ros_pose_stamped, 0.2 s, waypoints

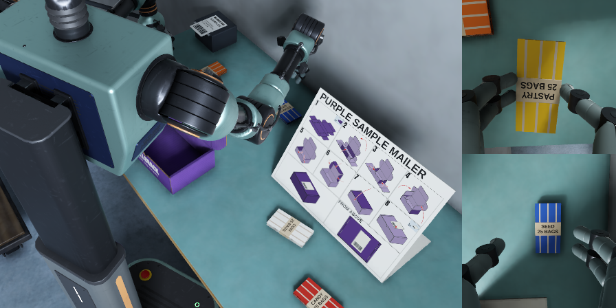R 622 -175 134, 8 25 -97, 92 -40 -3, 81, tips 0 -50 146, 12 48 147, -12 48 147. L 591 279 86, -9 -17 -98, -87 48 0, 49, tips 0 33 145, 12 -33 146, -12 -34 146. Base. Camera -432 -609 1150, 55 33 -77, 50 -86 0
right_pose: {position: {x: 0.6221, y: -0.1747, z: 0.1341}, orientation: {x: -0.831, y: -0.541, z: -0.103, w: 0.083}}
right_gripper: {position: 0.0809}
right_thumb: {thumb_x: 0.0000, thumb_y: -0.0498, thumb_z: 0.1458}
right_index: {index_x: 0.0115, index_y: 0.0483, index_z: 0.1466}
right_middle: {middle_x: -0.0115, middle_y: 0.0482, middle_z: 0.1466}
left_pose: {position: {x: 0.5907, y: 0.2794, z: 0.0859}, orientation: {x: 0.505, y: -0.858, z: 0.049, w: 0.083}}
left_gripper: {position: 0.0490}
left_thumb: {thumb_x: 0.0000, thumb_y: 0.0326, thumb_z: 0.1449}
left_index: {index_x: 0.0115, index_y: -0.0331, index_z: 0.1464}
left_middle: {middle_x: -0.0115, middle_y: -0.0339, middle_z: 0.1459}
base: {forward: 0.0000, left: 0.0000, turn_left: 0.000}

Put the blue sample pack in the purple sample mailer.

right_pose: {position: {x: 0.6385, y: -0.1754, z: 0.1215}, orientation: {x: -0.844, y: -0.528, z: -0.083, w: 0.051}}
right_gripper: {position: 0.0815}
right_thumb: {thumb_x: 0.0000, thumb_y: -0.0501, thumb_z: 0.1458}
right_index: {index_x: 0.0115, index_y: 0.0487, index_z: 0.1465}
right_middle: {middle_x: -0.0115, middle_y: 0.0482, middle_z: 0.1465}
left_pose: {position: {x: 0.5906, y: 0.2792, z: 0.0860}, orientation: {x: 0.505, y: -0.858, z: 0.049, w: 0.083}}
left_gripper: {position: 0.0342}
left_thumb: {thumb_x: 0.0000, thumb_y: 0.0278, thumb_z: 0.1440}
left_index: {index_x: 0.0115, index_y: -0.0276, index_z: 0.1455}
left_middle: {middle_x: -0.0115, middle_y: -0.0318, middle_z: 0.1455}
base: {forward: 0.0000, left: 0.0002, turn_left: 0.000}
